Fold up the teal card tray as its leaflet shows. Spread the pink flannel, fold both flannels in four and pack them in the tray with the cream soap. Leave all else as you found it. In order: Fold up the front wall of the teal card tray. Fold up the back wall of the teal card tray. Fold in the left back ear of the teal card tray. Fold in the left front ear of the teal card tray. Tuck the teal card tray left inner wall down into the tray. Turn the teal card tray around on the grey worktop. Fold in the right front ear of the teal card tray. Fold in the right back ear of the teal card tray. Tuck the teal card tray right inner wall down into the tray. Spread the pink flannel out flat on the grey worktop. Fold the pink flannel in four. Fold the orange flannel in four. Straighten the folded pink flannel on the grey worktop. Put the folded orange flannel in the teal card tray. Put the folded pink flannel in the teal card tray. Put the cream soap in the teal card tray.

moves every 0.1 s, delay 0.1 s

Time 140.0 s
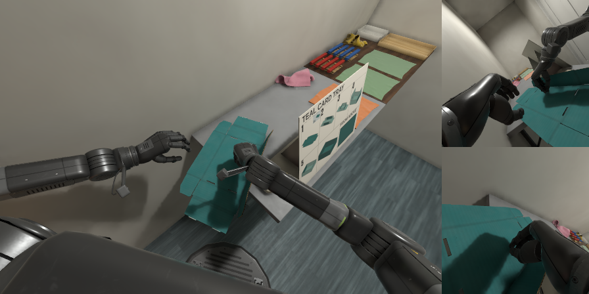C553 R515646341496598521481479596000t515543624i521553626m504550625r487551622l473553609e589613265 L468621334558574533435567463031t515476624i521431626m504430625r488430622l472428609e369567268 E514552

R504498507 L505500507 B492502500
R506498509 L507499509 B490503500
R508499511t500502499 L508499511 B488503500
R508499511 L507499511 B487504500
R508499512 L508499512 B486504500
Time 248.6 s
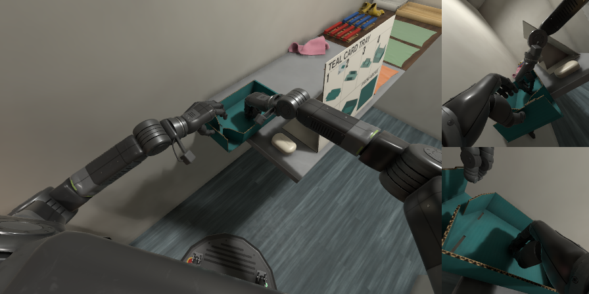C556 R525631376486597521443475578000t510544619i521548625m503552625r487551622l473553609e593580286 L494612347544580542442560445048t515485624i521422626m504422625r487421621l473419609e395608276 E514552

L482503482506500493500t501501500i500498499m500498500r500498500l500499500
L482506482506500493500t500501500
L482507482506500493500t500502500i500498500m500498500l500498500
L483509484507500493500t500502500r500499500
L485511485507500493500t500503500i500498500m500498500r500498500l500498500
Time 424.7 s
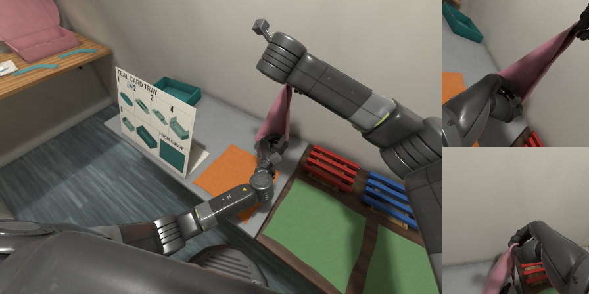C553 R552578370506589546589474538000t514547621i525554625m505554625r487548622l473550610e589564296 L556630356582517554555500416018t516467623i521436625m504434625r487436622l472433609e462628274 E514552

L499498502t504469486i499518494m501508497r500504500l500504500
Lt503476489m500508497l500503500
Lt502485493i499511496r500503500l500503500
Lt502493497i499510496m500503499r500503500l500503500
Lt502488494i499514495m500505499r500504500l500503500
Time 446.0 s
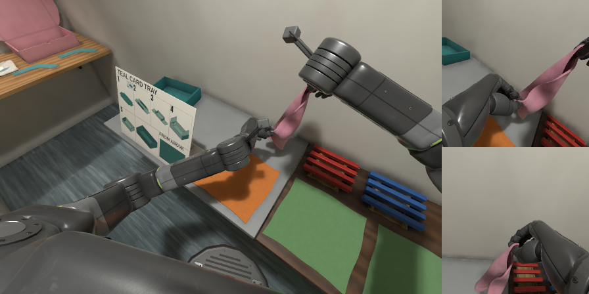C553 R564577362500590543580474555000t514547621i525554625m505554625r487548622l473550610e605566285 L540614354580555525526505404000t515460625i522449626m502453624r487453622l472451609e436616299 E514552

R508499491499494499500 L489483502500508513500e490476524
R509499491499494499500e515497487 L490483502500508513500e491475523
R509500491499495500500 L490483502500508512500e492476521
R508499491499495500500 L491484502500507512500e495477519
R508500491499495500500 L490484502500507512500
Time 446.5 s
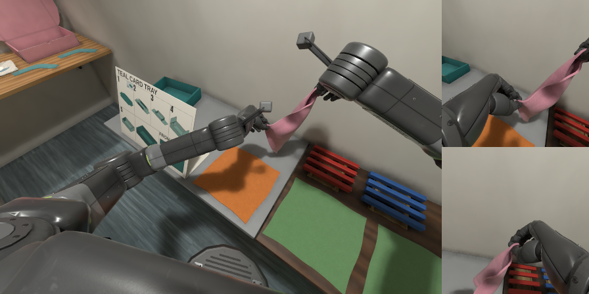C553 R569577358497591541574474562000t515547621i525554625m504554625r487548622l473550610e612565279 L535607355569571515512509401000t515460625i522449626m502453624r487453622l472451609e432605309 E514552

R507499491499495499500 L491483502500507512500
R507500491499495500500 L491483503500507512500
R506500491499494500500 L492483503500508513500
R507500491499494500500 L492484504500508513500
R506500491500495499500 L493484504500507512500
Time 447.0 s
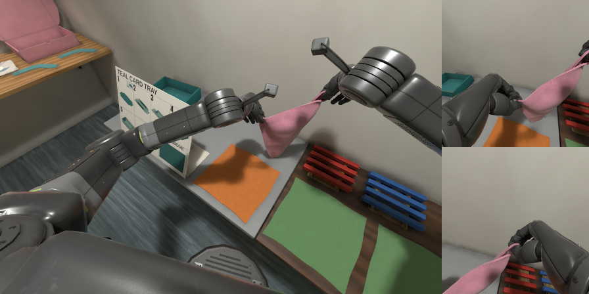C553 R572578354493592539568475569000t515547621i525554625m504554625r487548622l473550610e618566273 L530600356554584508498510401000t515459625i522448626m502453624r487453622l472451609e431594317 E514552

R505500492500496499500 L494487504500506510500
R502500494499497500500 L496490502500505508500
R501499497499498500500 L497494501
hold
R499499499
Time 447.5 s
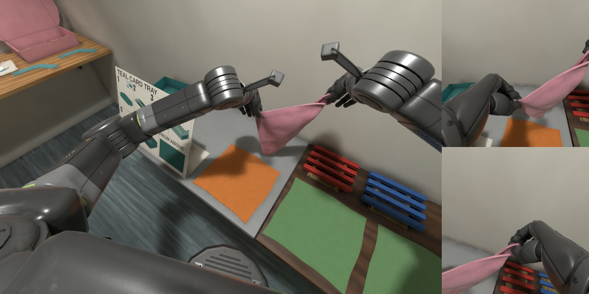C553 R574578352492592538564476573000t515547621i525554625m504554625r487548622l473550610e621566268 L528596357543590504489509401000t515459625i522448626m502453624r487453622l472451609e432586322 E514552

hold
hold
hold
hold
R498499499
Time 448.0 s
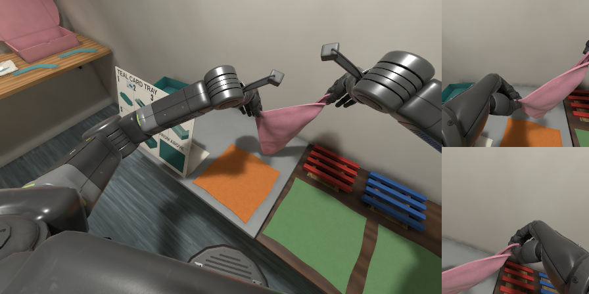C553 R574578352492592538564476573000t515547621i525554625m504554625r487548622l473550610e621566268 L528596357543590504489509401000t515459625i522448626m502453624r487453622l472451609e432586322 E514552

hold
hold
hold
hold
hold
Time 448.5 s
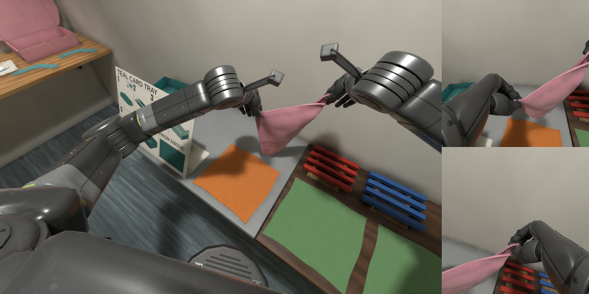C553 R574579352492592538564476573000t515547621i525554625m504554625r487548622l473550610e621566268 L528596357543590504489509401000t515459625i522448626m502453624r487453622l472451609e432586322 E514552

hold
Rt504521489i495484493m500492496r500502500l499502500
Rt502504497i496495497m500502499r500509501l498508501
Rt501484502i497509500m500512500r500516500l499517501
Rt501477503i496516500m500514500r500520501l500519500
Rt502474504i497516500m500515500r501513499l501513499
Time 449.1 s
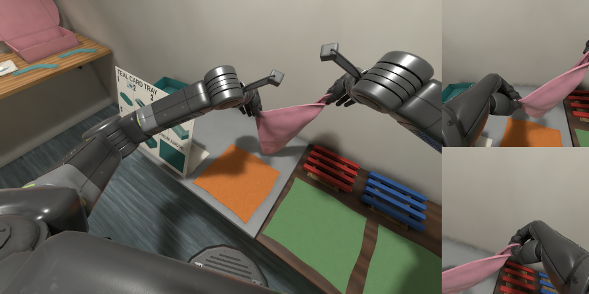C553 R574579352492592538564476573000t513546621i523556625m504558625r487556622l471558610e621566268 L528596357543590504489509401000t515459625i522448626m502453624r487453622l472451609e432586322 E514552

Rt500485502i498510500m500508500r500507499
Rt500496500i500503500m500503500r500502499l500503499
Ri500499500m500499500
R500499498i501499500m500499500r500501500l500502500
R502499495501499501500
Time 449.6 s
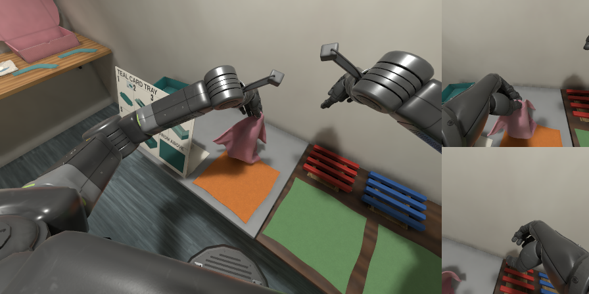C553 R574578352492592538564476573033t515523624i521571625m504571625r487570621l472572609e621566268 L528596357543590504489509401000t515459625i522448626m502453624r487453622l472451609e432586322 E514552

R505499491501497502500t500499500i500501500m500501500r500502500l500502500
R508500488500496502500
R508501486500496502500t500498500i500502500m500502500r500502500l500502500 L500497499501501501500
R507502485500496503500 L500494500502504501500
R507503486501496503500t500498500i500502500m500502500r500502500l500502500 L500490501503508502500
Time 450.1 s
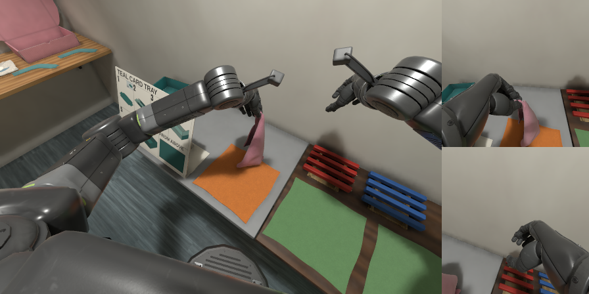C553 R576579348488592538561477576034t515522624i521571625m504571625r487572621l472574609e625566262 L528596357543590504489510401000t515459625i522448626m502453624r487453622l472451609e432586322 E514552

R506503487501495503500t500498500 L500485501504511503500
R504504487500495504500i500502500m500502500 L501482501504513504500
R503504487500495505500 L501481501505514504500
R502505487501494506500 L501483502505514504500
R501507487501493507500 L501483502505515504500
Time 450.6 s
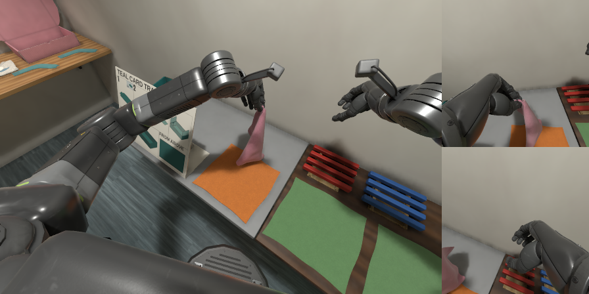C553 R579581342479590537557480580039t515520624i521574625m504574625r487574621l472576609e630567251 L529590358538592502471514405000t515459625i522448626m502453624r487453622l472451609e431581324 E514552

R501509487501493509500 L501484501505515504500
R501512488501493509500 L501485500505514504500e497485504
R501514488501493509500 L500487501505514504500
R500515487501492509500 L500489501505514504500
R500517487501492509500 L500491501505515503500
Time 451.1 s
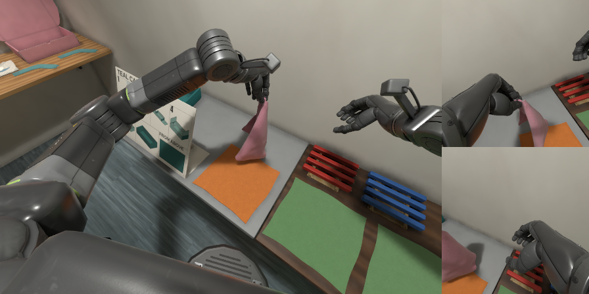C553 R579587336463586535549486586039t515520624i521574625m504574625r487574621l472576609e634567237 L529583359532595501448519417000t516459625i522448626m502453624r487453622l472451609e429575326 E514552

R499519487501492509500 L500492500505515502500t504464481
R498520488501493508500 L500493501504515500500
R497522488501493508500 L499494501503515500500
R496522488501493508500 L499494501503515500500
R495524488501493509500 L500494500503516500500
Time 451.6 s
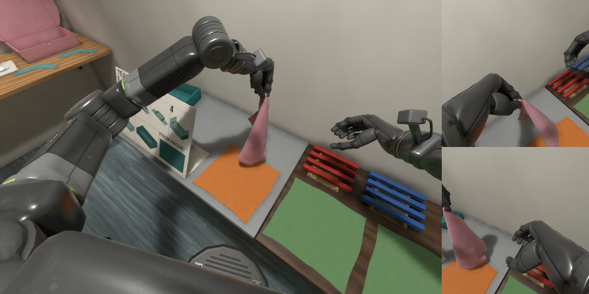C553 R579595331448579531540490591039t515520624i521574625m504574625r487574621l472576609e635566225 L530580360529596501430522432000t516458625i522448626m502453624r487453622l472451609e428572326 E514552

R495523489501494508500 L501494500503516500500
R496519491501495506500 L501494500503515500500
R497512494500496504500 L500494500504515500500
R498504497500498502500 L500495500503515499500
L500495500503516499500
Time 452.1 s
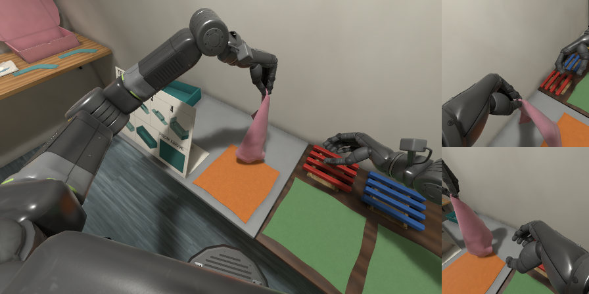C553 R577606326435571526531494595039t515520624i521574625m504574625r487574621l472576609e635565220 L531578360528596498414525456000t516458625i522447626m502453624r487453622l472451609e429571327 E514552

R498499499 L500495500503515500500
R498499499 L500495499504515500500
L501496499504515500500
L501496499503516500500
L501497499503516500500
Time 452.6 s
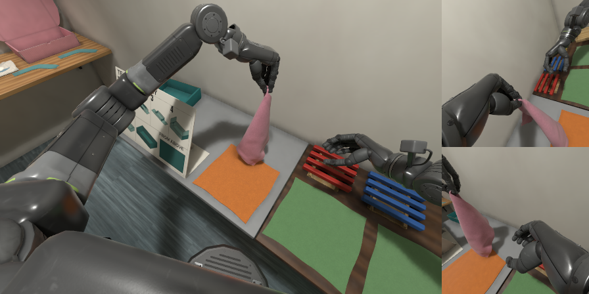C553 R576606325434571526531494595039t515520624i521574625m504574625r487574621l472576609e635565220 L532576361528596497406527481000t516458625i522447626m502453624r487453622l472451609e433571328 E514552

L500497499503515500500
L500497499503515500500
L500497499503515500500
L501498499504516500500
L501498499503514500500
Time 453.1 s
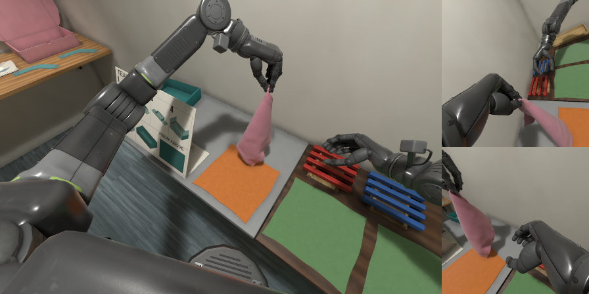C553 R576606325434571526531494595039t515520624i521574625m504574625r487574621l472576609e635565220 L532575360527596494404527508000t516457625i522447626m502453624r487453622l472451609e440569329 E514552

L500498498503511500500
L499498498502507500500
hold
hold
hold
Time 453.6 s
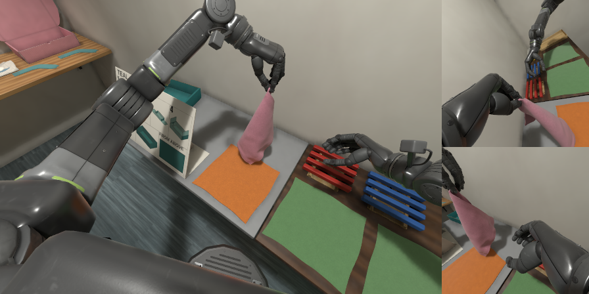C553 R576606325434571526531494595039t515520624i521574625m504574625r487574621l472576609e635565220 L533575360526596494407526525000t516457624i522447626m502453624r487453622l472451609e444567329 E514552

hold
hold
L498500500
hold
hold
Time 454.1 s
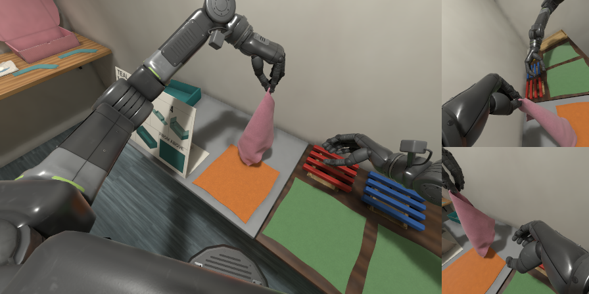C553 R576606325434571526531494595039t515520624i521574625m504574625r487574621l472576609e635565220 L533575360525597494407526524000t516457624i522447626m502453624r487453622l472451609e444567329 E514552

hold
hold
hold
hold
hold
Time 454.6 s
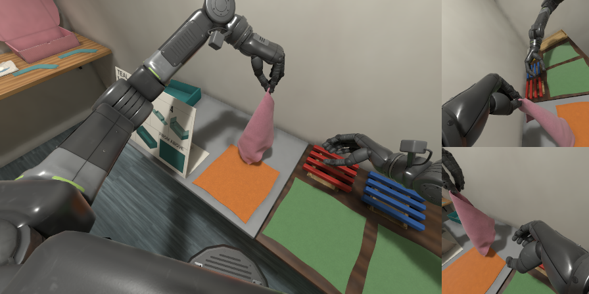C553 R576606325434571526531494595039t515520624i521574625m504574625r487574621l472576609e635565220 L533575360525597494407526524000t516457624i522447626m502453624r487453622l472451609e444567329 E514552

hold
hold
hold
hold
hold
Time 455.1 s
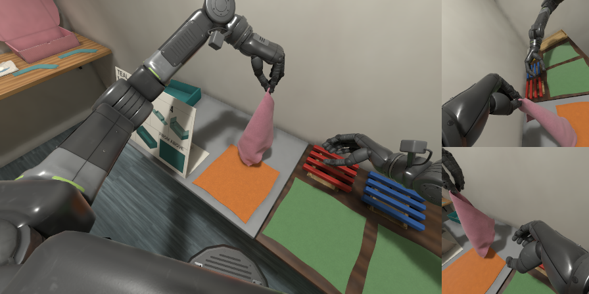C553 R576606325434571526531494595039t515520624i521574625m504574625r487574621l472576609e635565220 L533575360525597494407526524000t516457624i522447626m502453624r487453622l472451609e444567329 E514552

hold
hold
hold
hold
L498496499501503500500
L498494498503505500500
